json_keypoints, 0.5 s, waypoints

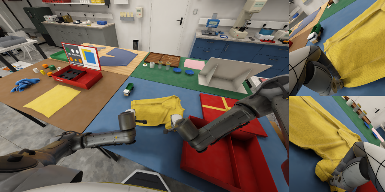R 459 -135 17, 1 -12 -99, 99 11 0, 0, tips 17 41 135, 19 55 136, 7 48 68, -11 47 60. L 461 140 15, 0 0 -100, -97 -26 0, 0, tips 17 -43 133, 18 -57 134, 7 -48 68, -11 -46 60. Base. Head 9 46. Camera 133 12 625, 69 10 -72, 15 -99 0
{"right": {"points": [457.9, -121.2, 136.3, 449.5, -136.2, 17.1, 469.4, -134.0, 17.2], "thumb": [16.9, 41.0, 135.2], "index": [19.0, 54.9, 135.6], "middle": [6.8, 48.2, 67.9], "ring": [-10.7, 46.7, 60.4]}, "left": {"points": [461.2, 140.1, 135.4, 451.4, 137.1, 15.4, 470.7, 142.2, 15.3], "thumb": [17.4, -43.1, 133.1], "index": [18.0, -56.8, 133.7], "middle": [6.7, -48.4, 67.8], "ring": [-10.7, -46.1, 60.4]}, "base": [0.0, 0.0, 0.000], "head": [0.149, 0.799]}

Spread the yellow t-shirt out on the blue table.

{"right": {"points": [460.0, -120.5, 148.2, 451.6, -135.7, 29.0, 471.5, -133.5, 29.0], "thumb": [20.8, 74.5, 119.8], "index": [23.8, 23.6, 118.8], "middle": [6.8, 47.0, 69.3], "ring": [-10.6, 46.8, 60.4]}, "left": {"points": [462.5, 141.0, 137.7, 452.3, 138.1, 17.8, 471.6, 143.3, 17.7], "thumb": [20.5, -68.7, 122.0], "index": [22.9, -34.7, 122.4], "middle": [6.7, -48.0, 68.5], "ring": [-10.7, -45.7, 60.8]}, "base": [0.2, -0.1, 0.000], "head": [0.132, 0.799]}
